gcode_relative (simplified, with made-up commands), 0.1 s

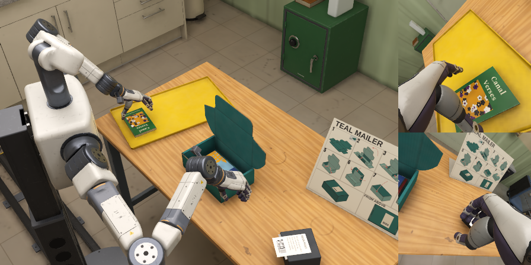R 488 -322 231, 0 0 -100, 100 0 0, 30, tips 16 24 125, 21 69 125, 4 69 125, -12 70 121, -27 72 109. L 346 415 67, 0 0 -100, -99 -12 0, 96, tips 15 21 118, 21 -112 122, 4 -116 120, -12 -116 117, -28 -113 96. Base. Camera 78 -1299 1500, 22 70 -68, 93 -36 -6

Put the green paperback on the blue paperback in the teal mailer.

T1 G91 G1 X0.0 Y0.0 Z0.0 A0.0 B0.0 C0.0 S30.3
T2 G91 G1 X-0.1 Y-0.2 Z-9.7
